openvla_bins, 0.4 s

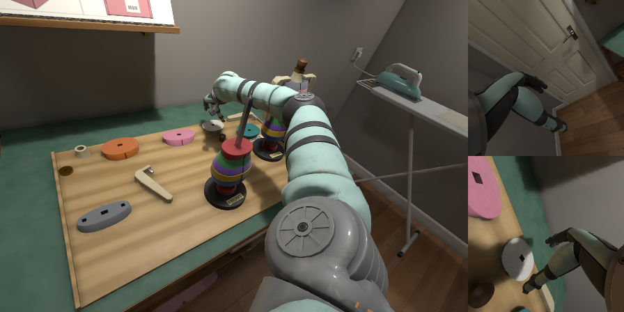R -77 -167 843, 10 52 85, -69 -57 44, 81, tips 13 -10 103, 18 87 105, 3 89 105. L -466 130 -186, -32 63 70, 72 64 -25, 74, tips 13 4 104, 18 -83 105, 4 -83 106. Base. Head -57 34. Camera 527, 19 -73 -65

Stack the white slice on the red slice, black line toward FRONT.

123 150 147 129 130 130 255 128 128 128 128 128 128 128 128 128 128 128 128 128 128 128 234 128 128 128 128 128 128 128 128 128 128 128 128 128 128
